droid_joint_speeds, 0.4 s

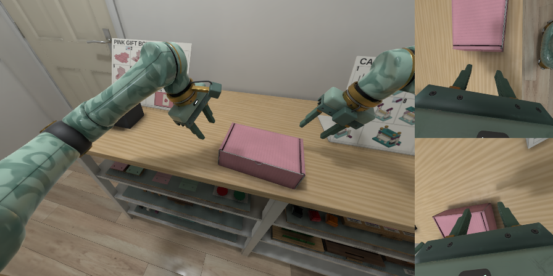R joints 125 30 -110 71 -87 77 21, 685 -154 111, 20 30 -93, -8 -94 -32, 60. L joints 83 40 -46 113 115 -120 -4, 565 156 123, 30 -31 -90, -90 21 -37, 52. Torso joints 170. Base. Head 20 42. Camera 226 28 407, 70 25 -67, 34 -94 0

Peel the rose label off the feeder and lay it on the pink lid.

[0.50, -0.35, -0.17, 0.31, -0.32, 0.30, 0.95, 0.65, -1.15, 0.62, 1.18, 0.25, -0.41, 0.83, -1.21, 0.62, -0.001, 0.000, 0.000, 0.000, 0.00, 0.00]
